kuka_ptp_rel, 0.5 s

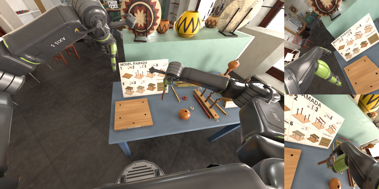R joints 76 47 -77 108 -134 90 -99, 535 -229 986, -1 1 -100, 91 -41 -1, 10, tips 15 29 124, 16 62 125, 7 45 63, -10 42 56, -22 42 51. L joints 102 24 -73 93 -113 97 -115, 535 58 1191, 0 0 -100, -100 0 0, 96, tips 15 12 123, 21 -106 124, 4 -106 125, -13 -107 122, -28 -104 102. Torso joints 453. Base. Head -8 48. Camera 103 -12 1421, 66 -9 -74, -14 -99 0

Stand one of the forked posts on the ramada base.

R: PTP_REL {A1 1.23, A2 -15.51, A3 -2.35, A4 -13.15, A5 0.39, A6 -9.83, A7 -12.63}
R: GRIP(0.0)
L: PTP_REL {A1 0.03, A2 0.00, A3 0.01, A4 0.08, A5 0.01, A6 0.05, A7 0.06}
